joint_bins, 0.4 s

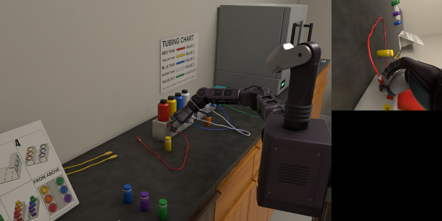R joints 87 80 -96 68 138 -53 -118, 515 -476 62, 57 -15 -81, 26 97 0, 20, tips 13 24 104, 20 56 105, 5 56 105, -9 34 55, -18 33 50. Torso joints 705. Base. Camera 129 819 653, 30 -89 -35, -95 -32 1

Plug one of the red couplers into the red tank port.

123 125 128 123 133 130 122 76 127 120 130 128 132 129 128 132 129 128 128 128 128 128 129 128 128 128 128
